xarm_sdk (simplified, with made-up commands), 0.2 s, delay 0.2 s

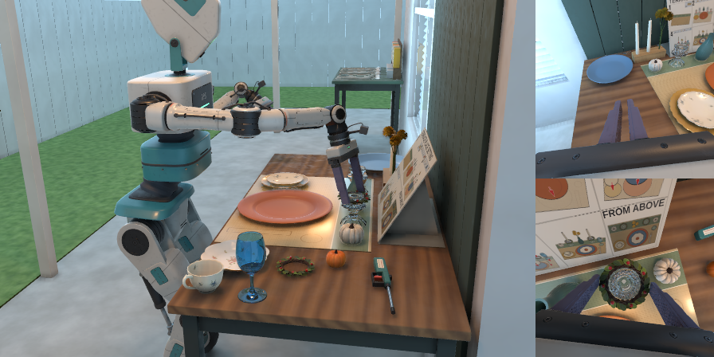R 658 -92 107, 26 -10 -96, -36 -93 0, 105. L 338 546 186, 81 -9 -57, -11 -99 0, 13. Base. Camera 734 -1699 679, -20 93 -31, 98 21 -3
right.set_servo_cartesian([657.7, -91.9, 107.4, -179.8, -16.3, -21.4])
right.set_gripper_position(698)
left.set_servo_cartesian([338.3, 545.6, 186.5, 179.9, -55.0, -6.2])
left.set_gripper_position(84)
base.move(0.0, 0.0, 0.0)

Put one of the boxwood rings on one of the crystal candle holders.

right.set_servo_cartesian([657.7, -91.6, 91.8, -179.8, -16.3, -21.4])
right.set_gripper_position(850)
